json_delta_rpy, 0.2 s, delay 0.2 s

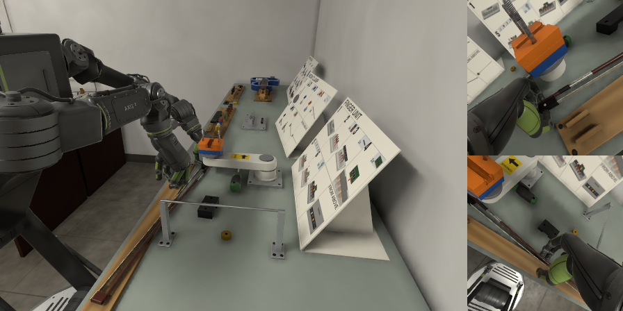R 414 8 95, -42 4 -91, 91 1 -42, 24, tips 15 27 124, 24 66 125, 6 66 125, -10 40 66, -21 39 60. L 458 283 -5, -2 -9 -100, -99 13 0, 10, tips 17 -29 106, 18 -64 107, 6 -44 65, -10 -41 58, -21 -40 52. Base. Camera 673 -617 470, -12 90 -42, 99 14 1

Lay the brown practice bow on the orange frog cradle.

{"right": {"position": {"x": -0.3, "y": 4.2, "z": 0.9}, "rotation": {"roll": 0.2, "pitch": -0.4, "yaw": 0.0}, "grip": 0.24}, "left": {"position": {"x": -3.5, "y": 0.1, "z": 7.4}, "rotation": {"roll": 0.8, "pitch": -1.3, "yaw": 0.8}, "grip": 0.00}}
